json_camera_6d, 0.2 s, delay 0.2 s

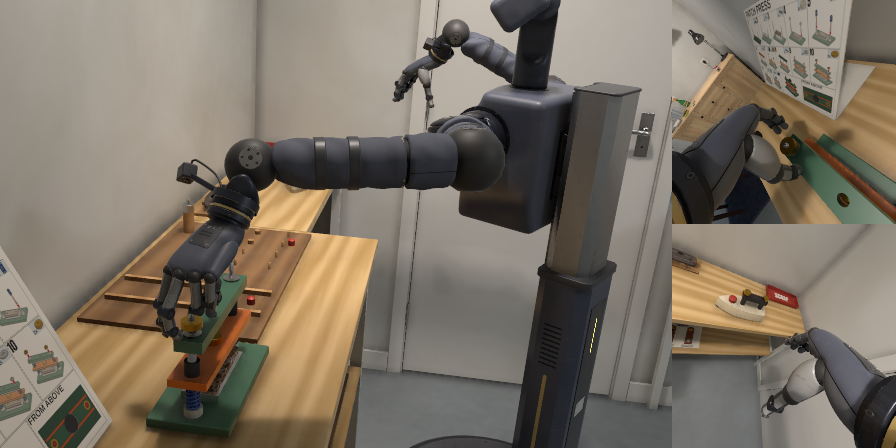R 220 -350 2043, -6 94 33, -77 -25 58, 96, tips 15 -12 123, 21 106 124, 4 106 125, -13 107 122, -28 104 102. L -193 127 966, -6 94 33, 52 -25 81, 60, tips 15 -9 124, 23 -84 125, 6 -84 125, -10 -40 66, -22 -39 59. Base. Camera 621, 6 -94 -33
{"right": {"position": [0.220, -0.350, 2.043], "rotation": [-0.634, 0.224, -0.740, -0.772, -0.253, 0.584], "gripper": 0.096, "thumb": [0.015, -0.012, 0.123], "index": [0.021, 0.106, 0.124], "middle": [0.004, 0.106, 0.125], "ring": [-0.013, 0.107, 0.122], "little": [-0.028, 0.104, 0.102]}, "left": {"position": [-0.193, 0.127, 0.966], "rotation": [-0.851, -0.218, 0.479, 0.523, -0.253, 0.814], "gripper": 0.060, "thumb": [0.015, -0.009, 0.124], "index": [0.023, -0.084, 0.125], "middle": [0.006, -0.084, 0.125], "ring": [-0.010, -0.040, 0.066], "little": [-0.022, -0.039, 0.059]}, "base": [0.000, 0.000, 0.000]}

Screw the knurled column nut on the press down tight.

{"right": {"position": [0.219, -0.350, 2.043], "rotation": [-0.633, 0.224, -0.741, -0.772, -0.252, 0.584], "gripper": 0.096, "thumb": [0.015, -0.012, 0.123], "index": [0.021, 0.106, 0.124], "middle": [0.004, 0.106, 0.125], "ring": [-0.013, 0.107, 0.122], "little": [-0.028, 0.104, 0.102]}, "left": {"position": [-0.194, 0.127, 0.967], "rotation": [-0.994, -0.021, -0.106, -0.093, -0.331, 0.939], "gripper": 0.060, "thumb": [0.015, -0.010, 0.124], "index": [0.023, -0.084, 0.125], "middle": [0.006, -0.084, 0.125], "ring": [-0.010, -0.040, 0.066], "little": [-0.021, -0.039, 0.059]}, "base": [0.000, 0.000, 0.000]}
